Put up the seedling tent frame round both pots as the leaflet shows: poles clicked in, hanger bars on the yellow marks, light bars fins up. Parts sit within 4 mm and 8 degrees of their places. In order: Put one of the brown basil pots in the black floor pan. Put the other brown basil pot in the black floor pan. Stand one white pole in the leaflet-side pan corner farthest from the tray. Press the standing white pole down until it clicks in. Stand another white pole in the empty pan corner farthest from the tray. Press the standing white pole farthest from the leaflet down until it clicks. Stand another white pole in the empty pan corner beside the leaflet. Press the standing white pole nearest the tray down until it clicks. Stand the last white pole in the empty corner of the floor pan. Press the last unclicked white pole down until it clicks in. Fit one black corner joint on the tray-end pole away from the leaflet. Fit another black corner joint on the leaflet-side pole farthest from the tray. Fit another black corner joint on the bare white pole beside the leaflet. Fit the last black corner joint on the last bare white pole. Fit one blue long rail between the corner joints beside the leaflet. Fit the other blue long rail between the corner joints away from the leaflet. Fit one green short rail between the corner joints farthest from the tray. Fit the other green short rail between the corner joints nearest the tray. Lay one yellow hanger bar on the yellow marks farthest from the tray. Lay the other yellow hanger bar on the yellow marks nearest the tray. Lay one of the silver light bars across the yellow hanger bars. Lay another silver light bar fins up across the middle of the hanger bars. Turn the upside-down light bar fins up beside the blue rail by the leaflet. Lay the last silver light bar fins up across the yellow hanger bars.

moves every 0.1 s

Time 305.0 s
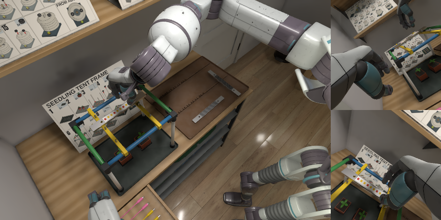C556 R462652370494600502424494564033t521532652i533585654m509585654e542606449 L457667277475590534554543427036t521470653i533414655m509414654e565608162

R526504548500482499500e552505551
R527509546501481499500e556508549
R528513543501481499500t501499501e559510545
R528514541501481500500e563510542
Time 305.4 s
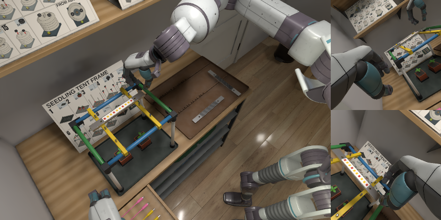C556 R473656389494600502409494541037t521529653i533586654m509587654e565609469 L458667277475591534554542427036t521470653i533414655m509414654e565608162

R529516540500481500500e565510537
R531518539500481499500e567510533
R532519538500481499500e568509528
R532520537500482500500e569507523
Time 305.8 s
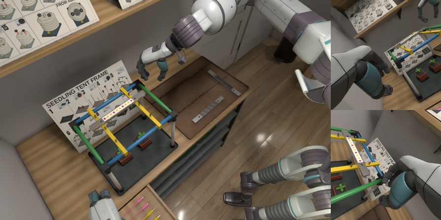C556 R486663406494600503401494514037t522529653i533586654m509587654e593613483 L458667277475591534554542427036t521470653i533414655m509414654e565608162

R533521536500482500500
R533522535500481499500
R534524533501481499500
R534523533501481499500
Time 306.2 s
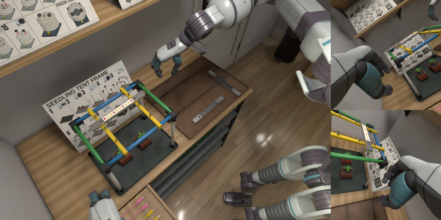C556 R501673420493600503401494487037t522529653i533586654m509587654e620615489 L458667277475591534554542427036t521470653i533414655m509414654e565608162

R535523532500481499500
R536524532500481499500
R537524530500481499500
R537525529500481499500e545500496
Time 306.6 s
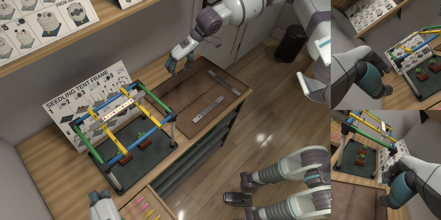C556 R516682433493600503409494460037t522529653i533586654m509587654e644614489 L458667277475591534554542427036t521470653i533414655m509414654e565608162

R538526528500481499500
R538526528501482499500
R539526527501484499500
R540526527500488499500
